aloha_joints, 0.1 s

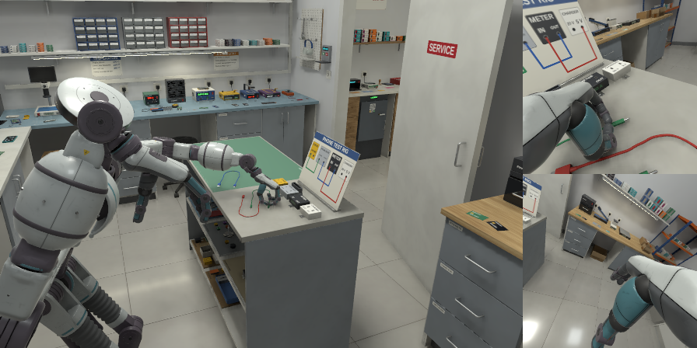R joints 7 83 77 116 97 -113 21, 387 -557 1402, 0 0 -100, 100 0 0, 119, tips 21 -14 152, 30 130 154, 6 130 155. L joints 73 69 -58 88 92 -45 6, 756 448 899, -6 -32 -95, -99 16 1, 0, tips 24 -46 133, 28 -65 135, 9 -55 90. Torso joints 473. Base. Camera 488 -1377 1825, 11 92 -38, 99 -12 0
[1.277, 1.200, -1.005, 1.540, 1.599, -0.792, 0.112, 0.00, 0.024, -0.046, 0.133, 0.028, -0.065, 0.135, 0.009, -0.055, 0.090, 0.131, 1.440, 1.338, 2.033, 1.688, -1.964, 0.366, 1.00, 0.021, -0.014, 0.152, 0.030, 0.130, 0.154, 0.006, 0.130, 0.155, 0.473, 0.000, 0.000, 0.000]

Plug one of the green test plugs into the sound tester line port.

[1.287, 1.205, -0.999, 1.552, 1.596, -0.807, 0.124, 0.00, 0.024, -0.050, 0.131, 0.029, -0.061, 0.133, 0.009, -0.055, 0.086, 0.131, 1.440, 1.339, 2.033, 1.688, -1.965, 0.366, 1.00, 0.021, -0.014, 0.152, 0.030, 0.130, 0.154, 0.006, 0.130, 0.155, 0.473, 0.000, 0.000, 0.000]
